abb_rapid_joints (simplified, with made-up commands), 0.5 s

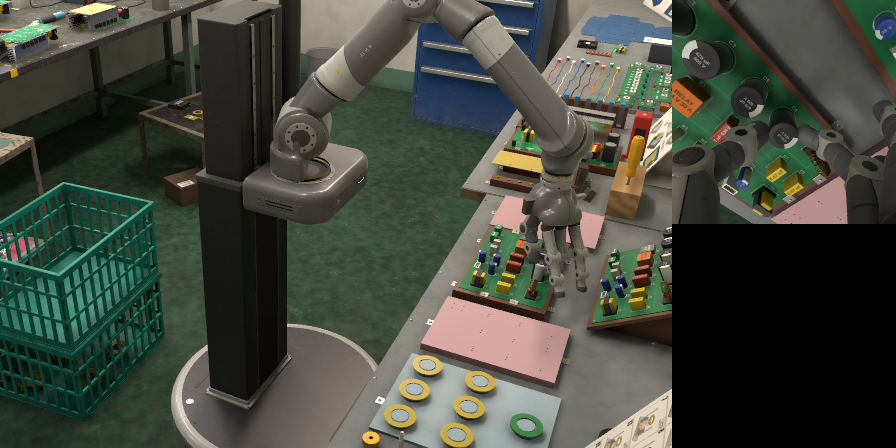R joints -22 33 -31 99 3 62 12, 623 -16 66, 1 -1 -100, 71 -70 2, 25, tips 0 -26 175, 30 95 176, 0 22 178, -30 107 171. Torso joints 655. Base. Camera 777 -1396 881, -36 79 -49, 90 43 3
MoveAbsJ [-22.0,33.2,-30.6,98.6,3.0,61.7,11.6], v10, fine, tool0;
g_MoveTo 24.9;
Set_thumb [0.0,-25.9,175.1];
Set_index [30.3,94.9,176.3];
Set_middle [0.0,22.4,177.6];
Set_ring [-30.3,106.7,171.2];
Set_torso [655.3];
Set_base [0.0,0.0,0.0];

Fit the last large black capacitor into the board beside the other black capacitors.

MoveAbsJ [-21.9,33.3,-30.5,98.7,3.1,61.5,11.6], v10, fine, tool0;
g_MoveTo 28.9;
Set_thumb [0.0,-28.4,175.4];
Set_index [30.3,94.8,176.4];
Set_middle [0.0,25.0,177.7];
Set_ring [-30.3,107.9,170.6];
